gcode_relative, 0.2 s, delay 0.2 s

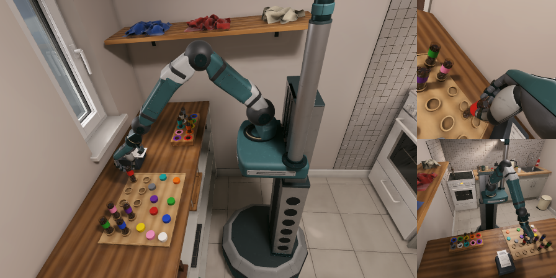R 639 161 164, 1 1 -100, 97 24 1, 20, tips 15 29 124, 21 64 125, 4 65 125. Base. Camera 118 817 870, 16 -76 -62, -99 -13 -10

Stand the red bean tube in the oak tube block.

G91 G1 X-19.9 Y-41.5 Z1.9 A0.5 B0.4 C-4.0 S5.6
